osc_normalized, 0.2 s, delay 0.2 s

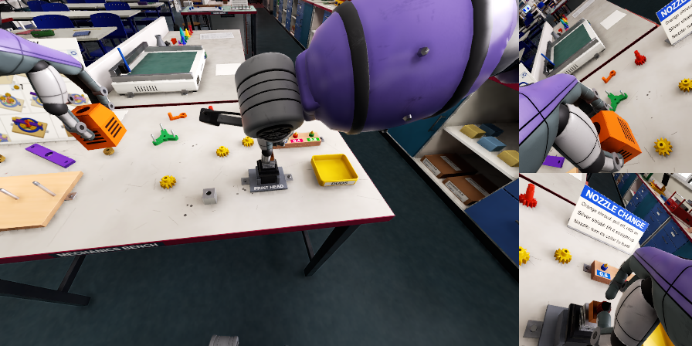R 508 22 97, 8 0 -100, 99 -13 8, 9, tips 18 29 106, 18 64 108, 7 43 66, -10 41 58. L 427 320 207, 0 0 -100, -97 -24 0, 45, tips 15 -18 124, 24 -78 125, 6 -78 125, -10 -44 55. Camera 196 9 378, 66 8 -75, 12 -99 0

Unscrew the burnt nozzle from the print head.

[-0.010, 0.003, 0.002, 0.001, -0.005, -0.651, 0.80, 0.000, 0.000, 0.000, 0.000, 0.000, 0.000, -0.006, 0.001, 0.012, 0.000, 0.000, 0.000, 0.000, 0.000, 0.000, 0.000, 0.000, 0.000, 0.39, 0.000, 0.000, 0.000, 0.000, 0.000, 0.000, 0.000, 0.000, 0.000, 0.000, 0.000, 0.000]
